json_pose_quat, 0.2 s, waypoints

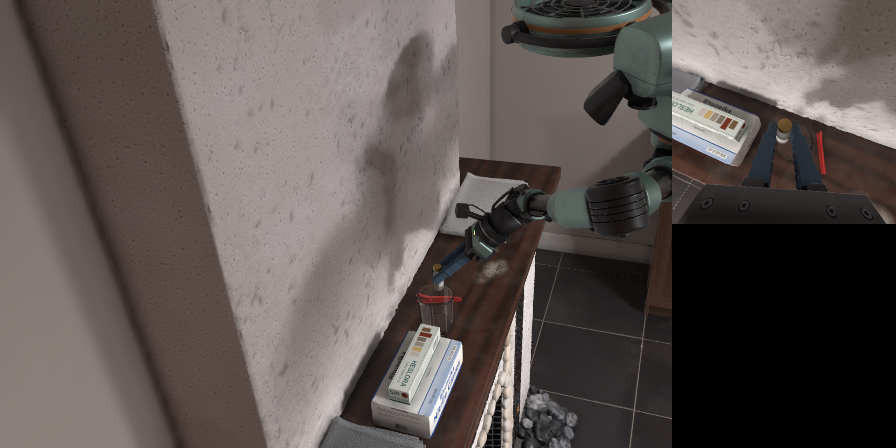R 456 -214 168, 63 -34 -70, -47 -88 0, 19. Camera 990 859 1096, -24 -80 -54, -93 36 -12
{"arm": {"position": [0.456, -0.214, 0.168], "rotation": [0.094, 0.894, -0.225, 0.377], "gripper": 0.019}}

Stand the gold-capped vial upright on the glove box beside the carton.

{"arm": {"position": [0.502, -0.187, 0.173], "rotation": [0.099, 0.889, -0.232, 0.381], "gripper": 0.016}}
